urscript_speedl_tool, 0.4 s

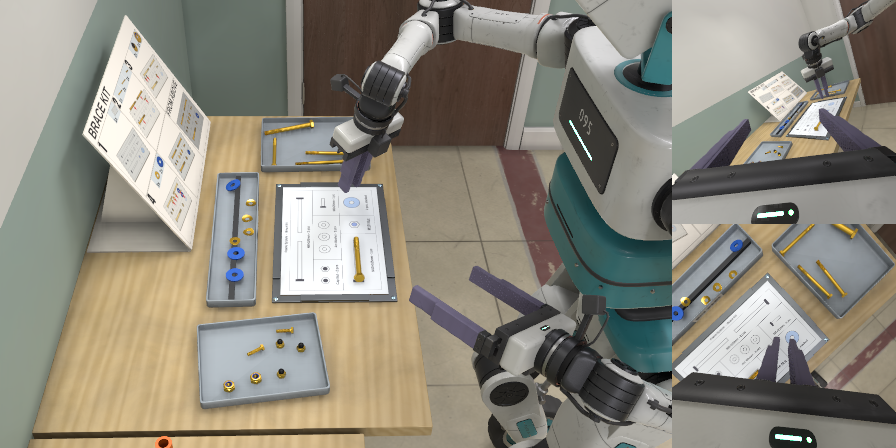R 49 939 1190, -18 96 20, 76 1 65, 17. L 180 803 784, -67 7 73, 71 33 62, 128. Camera 1017, 2 66 75, 100 -2 0

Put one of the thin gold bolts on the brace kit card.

speedl(in_tool([0.109, 0.083, 0.028, 0.20, 0.24, -0.62]), a=5) # right
rq_move(222) # right
speedl(in_tool([0.000, 0.000, 0.000, 0.00, 0.00, 0.00]), a=5) # left
rq_move(0) # left
